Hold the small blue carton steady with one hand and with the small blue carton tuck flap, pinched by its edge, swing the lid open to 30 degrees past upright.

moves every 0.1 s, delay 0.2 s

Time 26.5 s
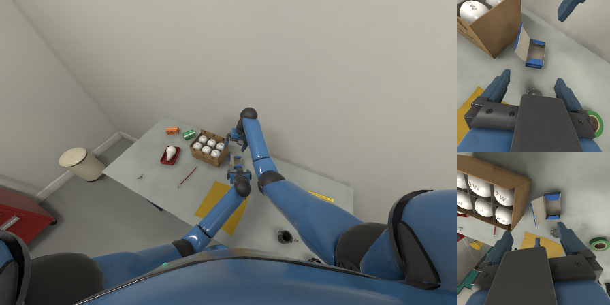C553 R504669382472596491596528501094e538628311 L512689358499568573600500501094e459650256

hold
hold
hold
hold
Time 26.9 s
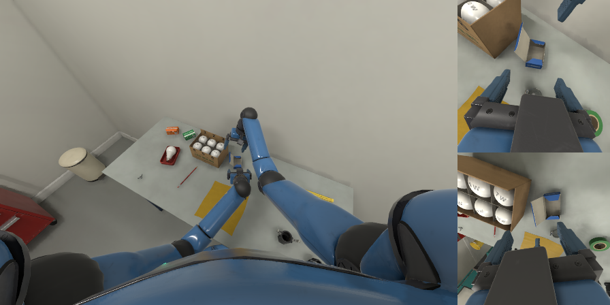C553 R504669382472596491596528501094e538628311 L512689358499568573600500501094e459650256

hold
hold
hold
hold
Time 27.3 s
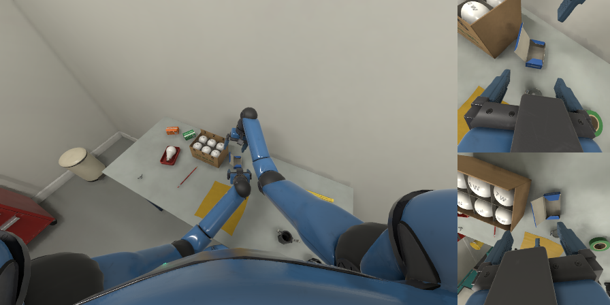C553 R504669382472596491596528501094e538628311 L512689358499568573600500501094e459650256

done
